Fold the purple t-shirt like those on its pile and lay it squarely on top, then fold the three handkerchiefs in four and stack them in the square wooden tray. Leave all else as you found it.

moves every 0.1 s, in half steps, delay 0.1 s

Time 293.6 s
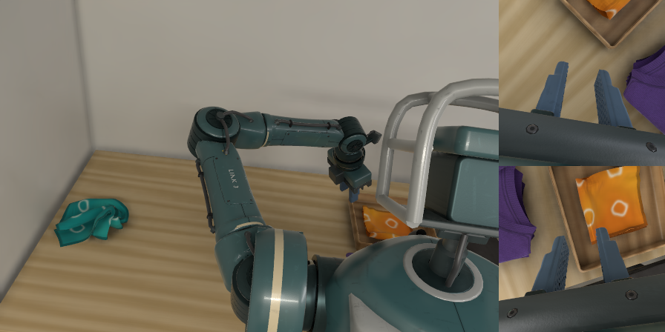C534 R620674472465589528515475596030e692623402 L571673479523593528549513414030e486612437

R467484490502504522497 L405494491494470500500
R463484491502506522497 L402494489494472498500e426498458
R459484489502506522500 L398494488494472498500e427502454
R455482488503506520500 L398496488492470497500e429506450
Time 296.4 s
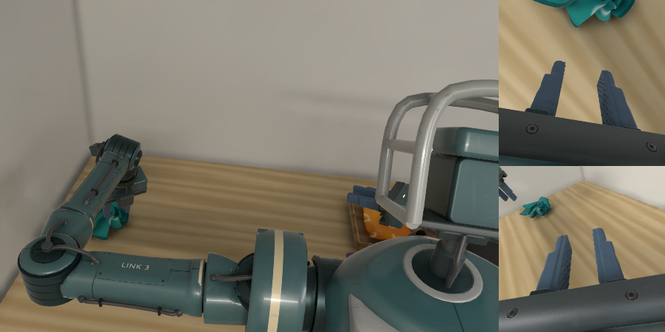C534 R569660462418521554555500584024e686655409 L436685464481595527582500557036e437637374

L426530492501468503500
L455518496502480501500
L484506496502492501500
hold
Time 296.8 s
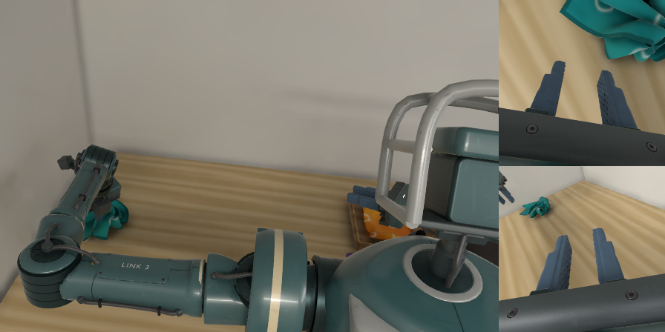C534 R569660462418521553555500584024e686655409 L421691462475594523568500573036e437637374

hold
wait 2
L499498502
hold
hold
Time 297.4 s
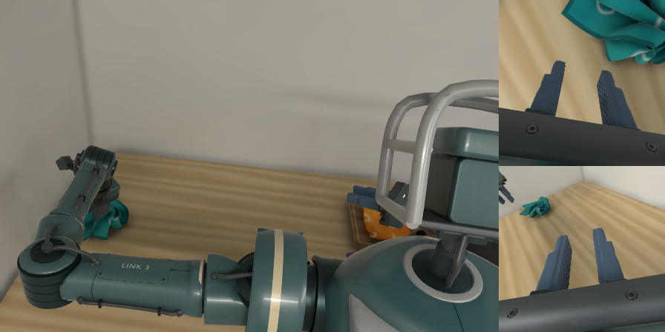C534 R569660462418521553555500584024e686655409 L421691462475594523568500573036e437637374

hold
L480518508497488497500
L458538515496478494500
L451548518495472492500
L454544515496472492500
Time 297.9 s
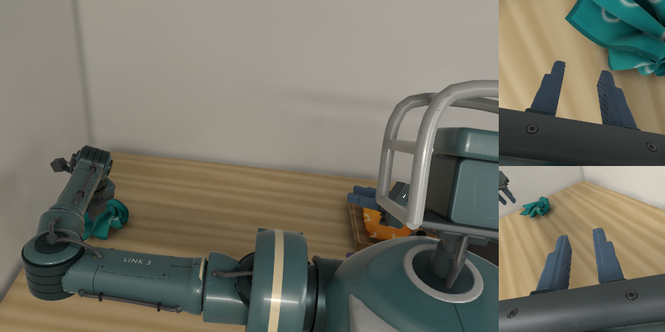C534 R569660462418521554555500584024e686655409 L416696464476595519560500580036e438635381

L461540513496472492500
L465538513496472492500
L472536511495472492500
L478534509496474494500
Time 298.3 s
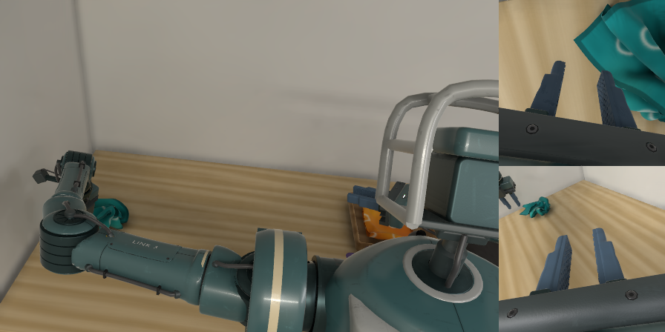C534 R569660462418521554555500584024e686655409 L407705467479597510541499591036e440635392

L483530506497484497500
L485530505
L486528503
L489526502
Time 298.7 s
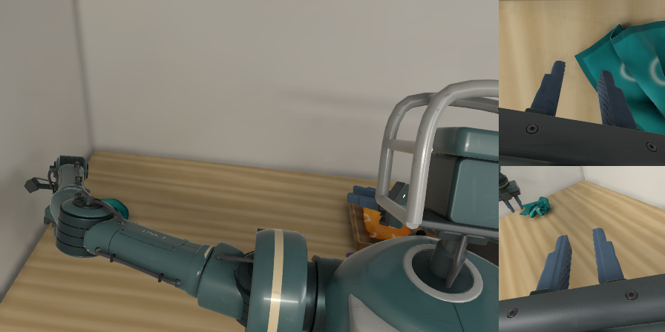C534 R569660462418521554555500584024e686655409 L404712469480598506532500595036e443637399

L493524502
L497522503
L497512501
hold
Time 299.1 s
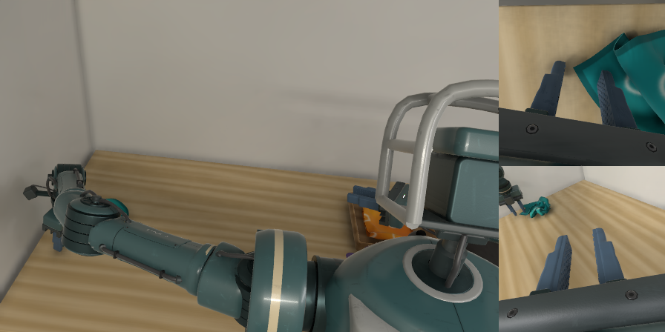C534 R570660462418521553555500584024e686655409 L402717469480598507532500595036e444638401

hold
hold
L500502500500500500494
hold
hold
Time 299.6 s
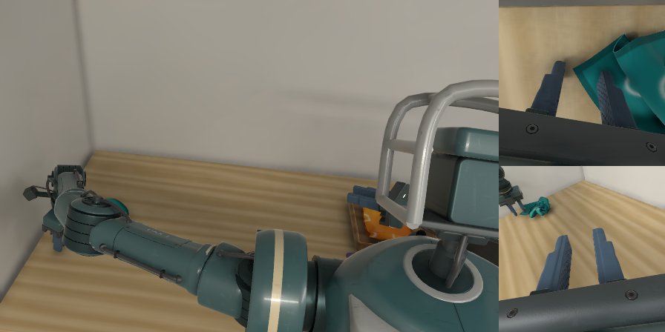C534 R570660462418521553555500584024e686655409 L402717469480598507532500595030e444638401

hold
L499502497500500500494
hold
L500502500
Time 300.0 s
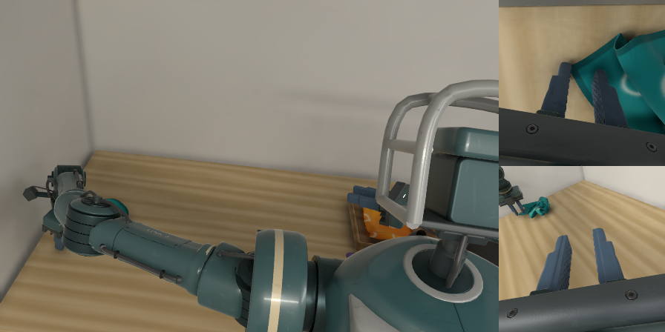C534 R570660462418521553555500584024e686655409 L402717469480598507532499595024e444638401

hold
L500502500498500499494
hold
hold
hold
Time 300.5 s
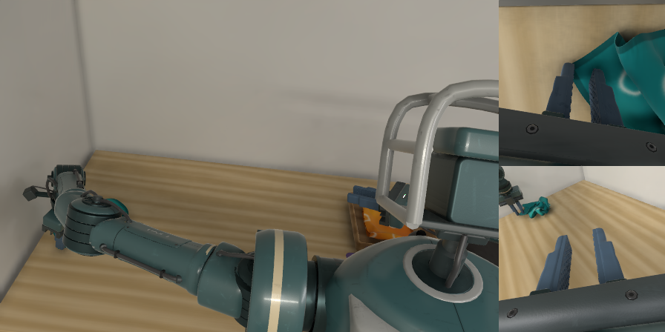C534 R570660462418521553555500584024e686655409 L402717469481598507532500595018e444638401

L500502500500500500492
hold
hold
hold
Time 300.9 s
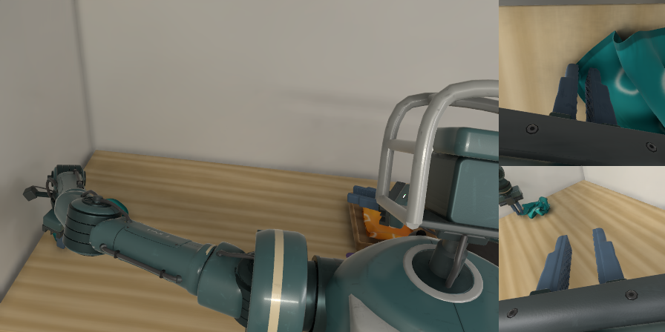C534 R570660462418521553555500584024e686655409 L402717469481598507532500595010e444638401

L498502499499500502497
hold
L500502500500500500504
hold
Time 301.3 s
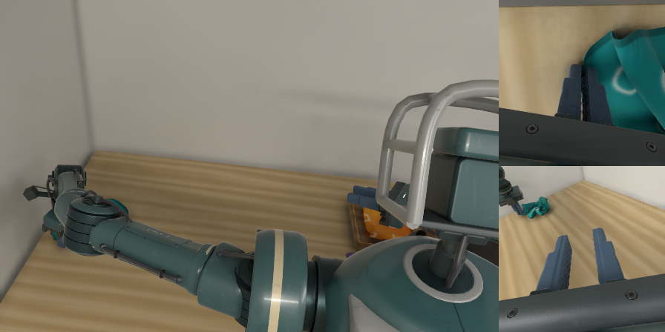C534 R570660462418521554555500584024e686655409 L402717469480598507532500595005e444638401

L500502500500500500497
L500500500
hold
hold
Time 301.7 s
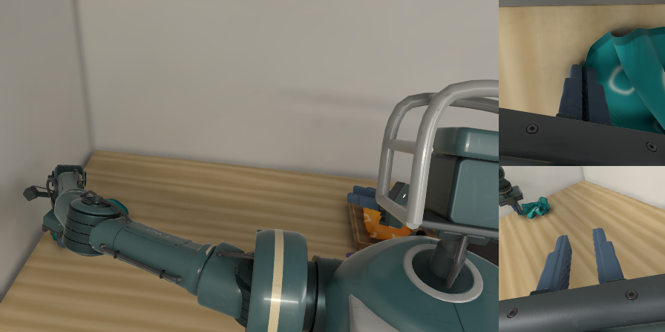C534 R569660462418521553555500584024e686655409 L402717469480598506532500595002e444638401

L500498500
hold
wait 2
L500482504
L502462505501500503500
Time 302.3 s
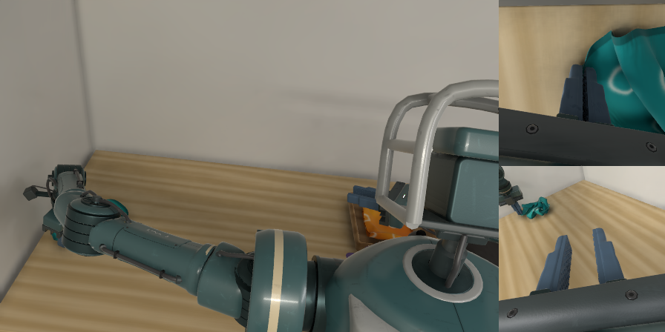C534 R569660462418521553555500584024e686655409 L402716469480598506532500595002e444638401

L506450507502500505500
L509446505
Re500500500 L515444506501500503500e495478485
L515442506501500503500
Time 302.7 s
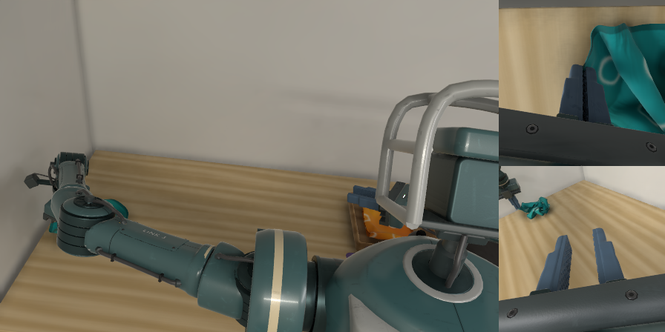C534 R569660462418521553555500584024e686655409 L404705470478597508532500595002e442634397

L517438506500500504500
L518436504
L519434505501500503500
L521430506501500503500
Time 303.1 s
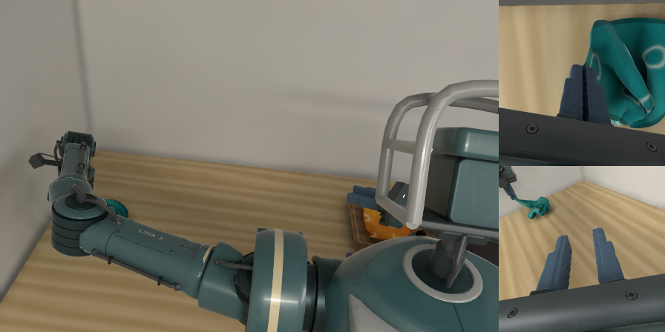C534 R569660462418521553555500584024e686655409 L407692471475597508532500595002e441631394

L523426506502500505500
L526418505502500505500
L530410505500500504500
L536402507500500504500
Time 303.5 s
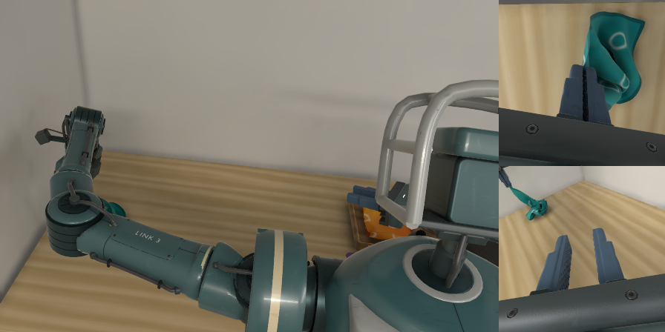C534 R569660462418521553555500584024e686655409 L413675472472595510533500594002e441628393

L540398508502500505500e507468509
L543396505502500505500
L548398503500500504500
L550404503500500504500
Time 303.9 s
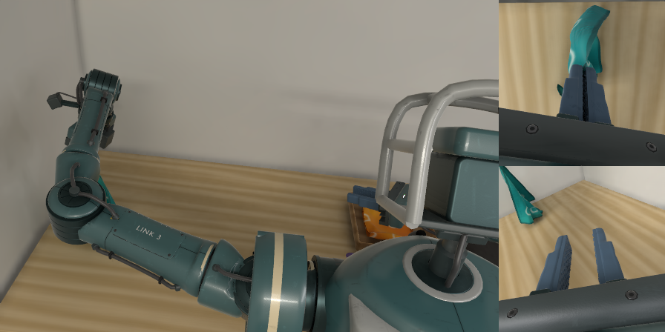C534 R569660462418521554555500584024e686655409 L421652473468594511533499594002e443622396

L552414502502498505500
L554422499502500505500
L561428497
L568436495499500502500e519464518
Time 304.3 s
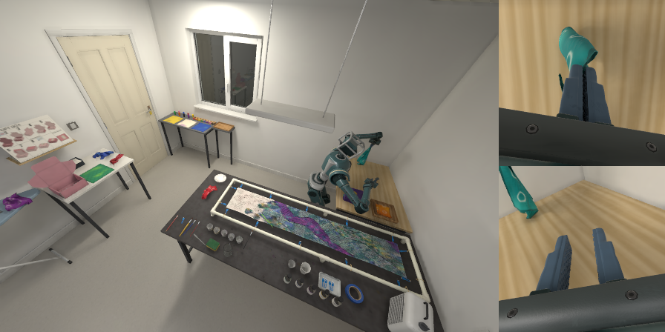C541 R846804554576521562563500422024e760799459 L899779680523593529580499440002e825760690

L471442429e507456474
L467442423e499444474
R500500500 L465446418e493436472
L465454416e491436470
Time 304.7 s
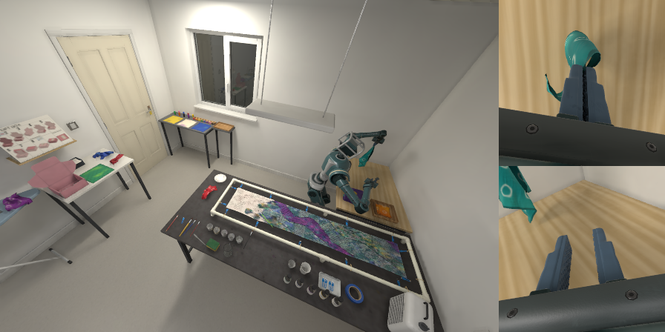C541 R846804554576521561563500422024e760799459 L893766664523593530580500440002e825748685

L467466421e493448470
L471476427e497458470
L473486435e499468472
L475490439500498500500e499474474
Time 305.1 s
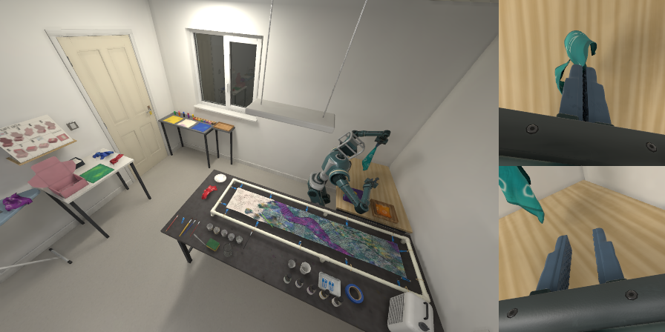C541 R846804554576521562563500422024e760799459 L886759648522592531580500440002e824739678

L474492441500496498500e501476474
L476494443502496498500e501476474
L476494447e501478472
L476496447500498500500e501480472
